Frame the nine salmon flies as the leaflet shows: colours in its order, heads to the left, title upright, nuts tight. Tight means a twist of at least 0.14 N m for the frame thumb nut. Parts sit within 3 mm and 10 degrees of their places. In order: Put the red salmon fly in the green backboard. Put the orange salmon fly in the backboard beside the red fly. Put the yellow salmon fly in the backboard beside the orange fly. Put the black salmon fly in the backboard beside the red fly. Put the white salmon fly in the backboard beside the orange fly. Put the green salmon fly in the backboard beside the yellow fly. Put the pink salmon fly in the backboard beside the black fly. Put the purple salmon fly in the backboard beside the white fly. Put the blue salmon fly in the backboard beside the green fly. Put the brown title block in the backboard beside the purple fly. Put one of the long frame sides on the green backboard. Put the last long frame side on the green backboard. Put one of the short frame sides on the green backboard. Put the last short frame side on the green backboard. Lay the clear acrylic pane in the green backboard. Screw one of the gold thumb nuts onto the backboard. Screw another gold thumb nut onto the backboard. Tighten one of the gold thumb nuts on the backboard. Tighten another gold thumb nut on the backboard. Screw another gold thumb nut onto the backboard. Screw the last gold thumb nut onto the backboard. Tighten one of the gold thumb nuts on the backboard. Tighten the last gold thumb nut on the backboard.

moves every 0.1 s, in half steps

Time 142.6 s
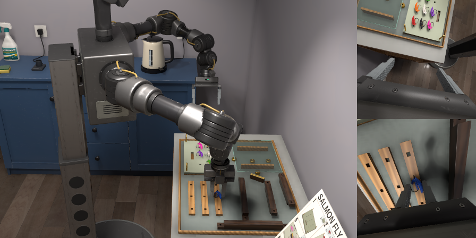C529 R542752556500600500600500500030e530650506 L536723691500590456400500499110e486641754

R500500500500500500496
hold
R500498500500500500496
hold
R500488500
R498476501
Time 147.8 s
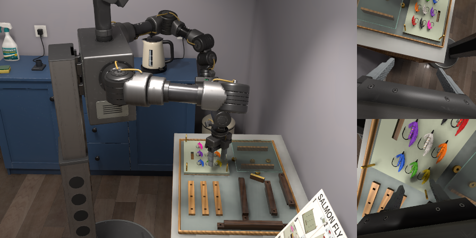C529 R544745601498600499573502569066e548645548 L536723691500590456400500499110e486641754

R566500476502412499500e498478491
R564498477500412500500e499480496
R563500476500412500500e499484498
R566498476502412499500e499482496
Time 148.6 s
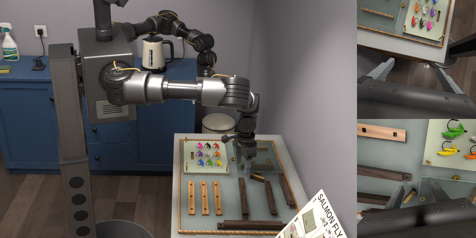C529 R571745591499600499458500591066e548640547 L536723691500590456400500499110e486641754

R559500480500422500500e502506506
R550502482500432500500
R541500484502444499500e501504504
R529498488502460499500e500508500
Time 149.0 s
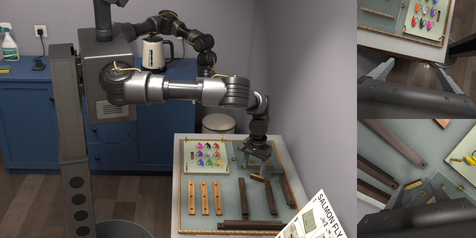C529 R581745587499600500421500561066e548641549 L536723691500590456400500499110e486641754

R519498492500474500500e501508502
R510500497500486500500
R504502499500494500500
hold
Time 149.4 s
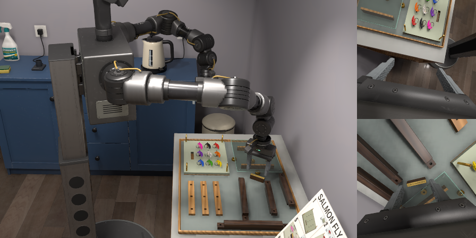C529 R584745586499600500414499551066e548642549 L536723691500590456400500499110e486641754

hold
hold
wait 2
R500508500499498498500
R502518499499496498500
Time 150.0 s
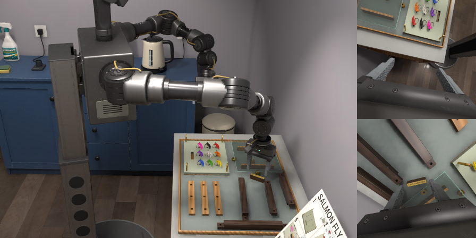C529 R584745586500600500414500551066e548642549 L536723691500590456400500499110e486641754

R502524499
R502522499
R500520500
R498520501
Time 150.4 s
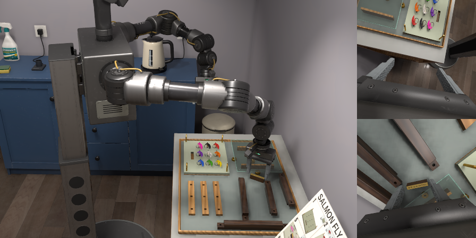C529 R584750586500600499413500550066e548645550 L536723691500590456400500499110e486641754

R498520501
R500518500
R500512500
hold
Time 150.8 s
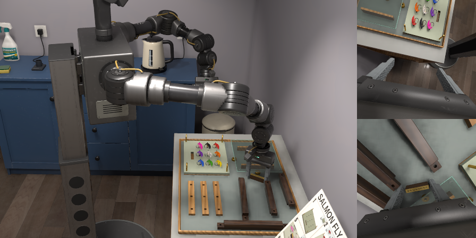C529 R584753586500600499413500550066e548647551 L536723691500590456400500499110e486641754

R500500500
R500500500502500499460
R500500500502500499460
R500500500500500500460
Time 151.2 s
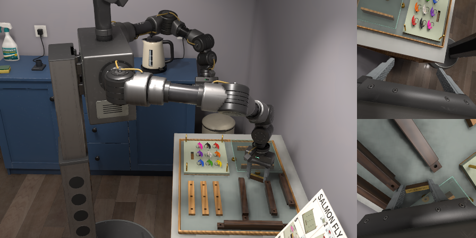C529 R584754586500600500413500550060e548648550 L536723691500590456400500499110e486641754

R500500500500500500490
R500498500500500500490
R498488501500500500490
R498474501
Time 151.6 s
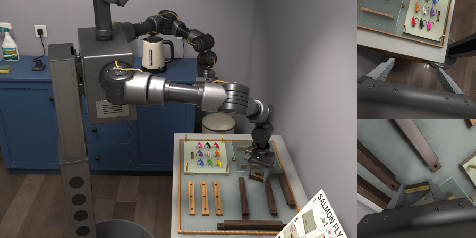C529 R584753586500600500413500550059e548647550 L536723691500590456400500499110e486641754

R494450502500502500500
R488432505500506500500
R476426512502510499500
R463436521500516497500
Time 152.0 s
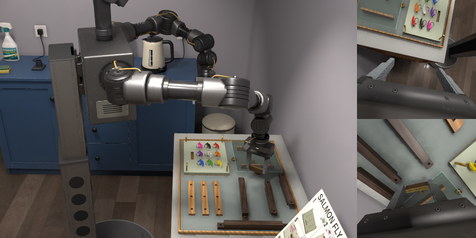C529 R583743587501600500414501552059e548639547 L536723691500590456400500499110e486641754

R448458531502522496500
R434478540502528496500
R421494546503536495500
R412498553502540493500
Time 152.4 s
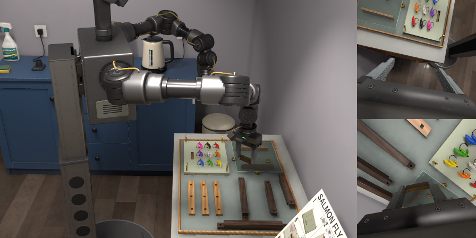C529 R572736593504600501424503565059e547636544 L536723691500590456400500499110e486641754

R404500557504542492500e505506527
R403500558504542492500e507504546
R403500555504544492500
R404500557504544492500
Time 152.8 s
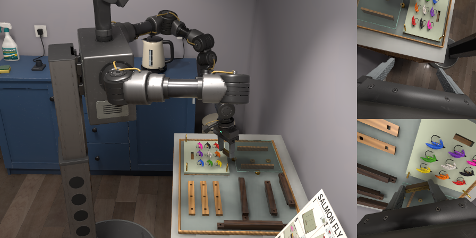C529 R552736605511599501448505585059e548637551 L536722691500590456400500499110e486641754

R403502555502544493500
R404500554502542493500e498492616
R406498553502542493500e490478631
R412500550504540492500e483480632
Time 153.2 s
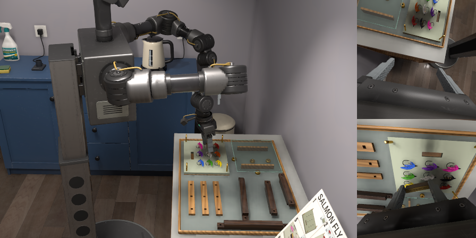C529 R533736616517599499475506597059e548637573 L536723691500590456400500499110e486641754

R422510544502534493500e475490626
R436524536502528496500e472500610
R452544524500522497500
R467556517502516499500
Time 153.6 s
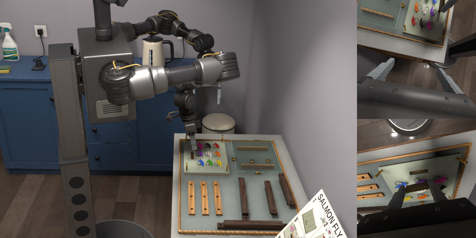C529 R520740623520598496495505600059e543637594 L536722691500590456400500499110e486640754

R479554510502510499500
R491538505
R498518501
hold
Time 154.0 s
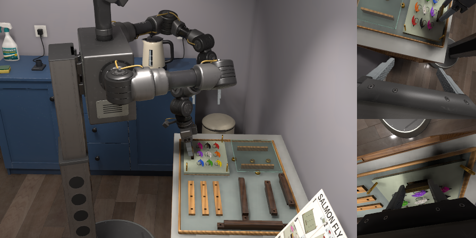C529 R517748625521598496499505600059e542645598 L536723691500590456400500499110e486641754

R500500500
hold
hold
R500504500
R500506500
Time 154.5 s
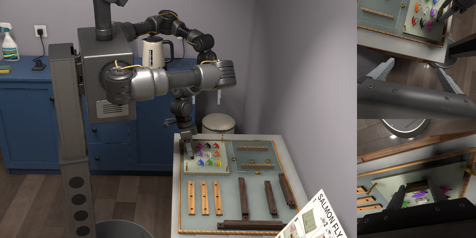C529 R517749625521598496499504600059e542646598 L536723691500590456400500499110e486641754

R500508500
R500508500
hold
R498502501
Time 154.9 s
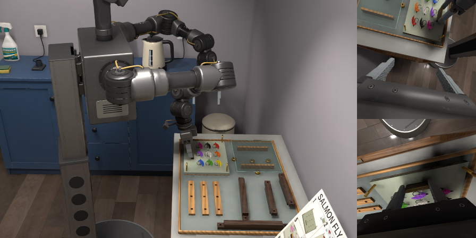C529 R517750625521598496499504600059e542647598 L536723691500590456400500499110e486641754

R497500503
R497500503500502500500
R498502501501502507500
R500502500504500515500
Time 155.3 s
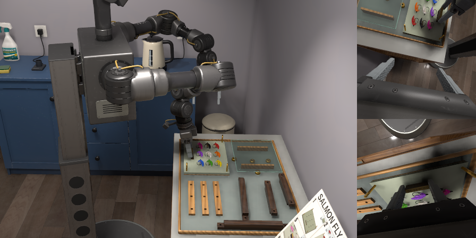C529 R517750625520598495500505600059e542647598 L536723691500590456400500499110e486641754

R503504500507498520500
R503504500505500522500
R503504500502500522500
R503502500503500519500
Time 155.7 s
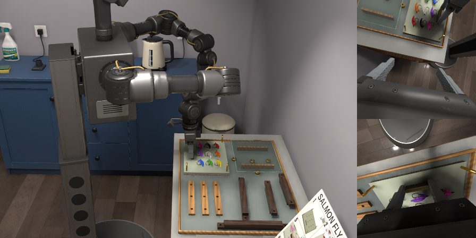C529 R517751625504600499499501600059e546648587 L536723691500590456400500499110e486641754

R500500500503500513500
R500500500
hold
hold
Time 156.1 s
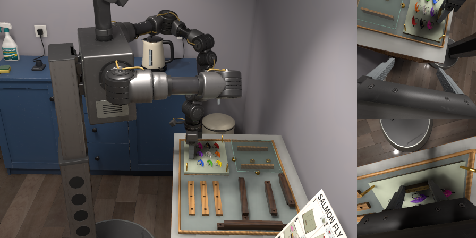C529 R518751625500600500499500600059e547648583 L536723691500590456400500499110e486641754

hold
R500506500
R502510499500500500510
R502510499500500500506
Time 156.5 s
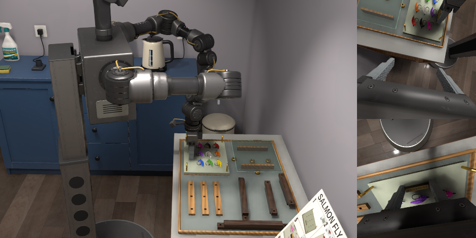C529 R518752625500600500499500600063e547649583 L536723691500590456400500499110e486641754

hold
hold
R500498500
R499486498
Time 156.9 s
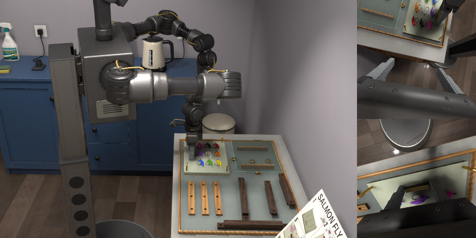C529 R518752625500600500499500600065e547650583 L536723691500590456400500499110e486641754

R499474498
R503460495502496499500
R510458487500490500473
R520468470500482500500
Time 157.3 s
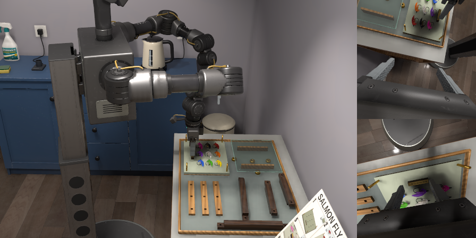C529 R519745623500600500495500600065e547644581 L536723691500590456400500499110e486641754

R531484456500472500500e507472455
R544496437500462500500
R555498425500452500500
R562500412500446500500
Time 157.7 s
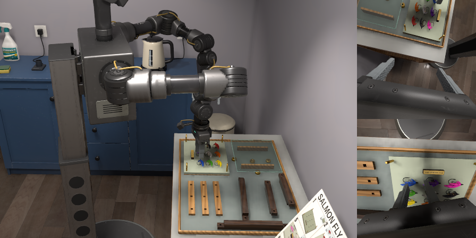C529 R526744613500600500473500596038e549640568 L536723691500590456400500499110e486641754

R568500404500440500500
R570498400500438500500e490500376
R570498400500436500500e482504379
R571500401499436498500e477508386
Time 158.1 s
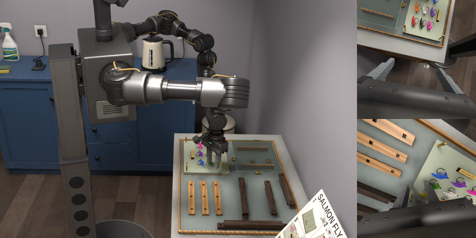C529 R541744591500600500432500574038e547639544 L536723691500590456400500499110e486641754

R571500401499436498500e472510395
R570500402499436498500
R568502401500436500500e467510410
R568498407500440500500e469506429
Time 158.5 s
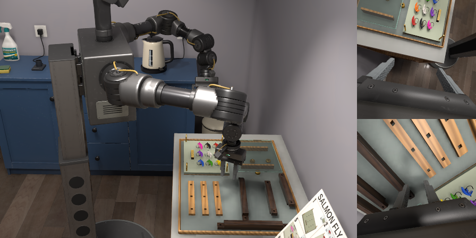C529 R555744572500600500408500539038e542640525 L536722691500590456400500499110e486641754

R559500414500446500500e474500444
R550500429499454498500e482498466
R540498445499464498500e486500470
R526498463499474498500e489506481
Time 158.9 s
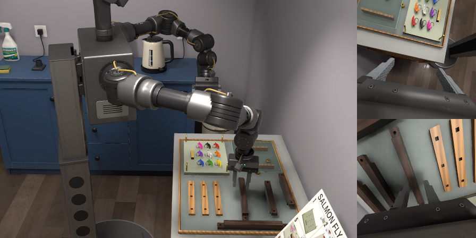C529 R564744560500600500401500513038e537641516 L536723691500590456400500499110e486641754

R515500477500484500500e493506485
R507500489e496506493
Re499504496
hold
